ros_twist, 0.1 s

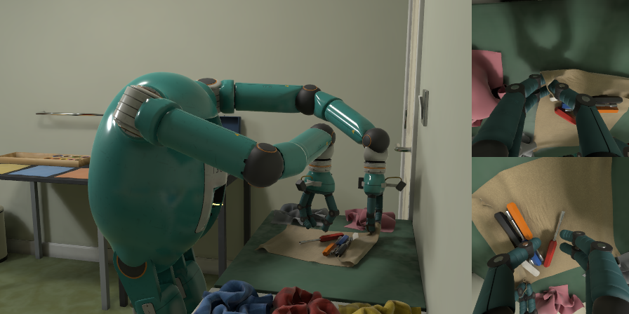R 414 -6 879, -1 -1 -100, -86 52 1, 29, tips 0 -24 145, 12 23 147, -12 23 146. L 552 76 860, 0 -11 -99, -13 -98 11, 0, tips 0 5 147, 12 -6 148, -12 -6 147. Base. Camera 572 -1354 1299, -27 95 -17, 96 27 -1

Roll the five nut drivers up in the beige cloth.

right_twist: {linear: {x: -0.002, y: 0.022, z: -0.004}, angular: {x: 0.00, y: 0.02, z: -0.19}}
right_gripper: {position: 0.029}
right_thumb: {thumb_x: 0.000, thumb_y: 0.000, thumb_z: 0.000}
right_index: {index_x: 0.000, index_y: 0.000, index_z: 0.000}
right_middle: {middle_x: 0.000, middle_y: 0.000, middle_z: 0.000}
left_twist: {linear: {x: 0.023, y: 0.008, z: -0.017}, angular: {x: 0.05, y: 0.00, z: 0.04}}
left_gripper: {position: 0.000}
left_thumb: {thumb_x: 0.000, thumb_y: 0.000, thumb_z: 0.000}
left_index: {index_x: 0.000, index_y: 0.000, index_z: 0.000}
left_middle: {middle_x: 0.000, middle_y: 0.000, middle_z: 0.000}
cmd_vel: {linear: {x: 0.000, y: 0.000}, angular: {z: 0.00}}
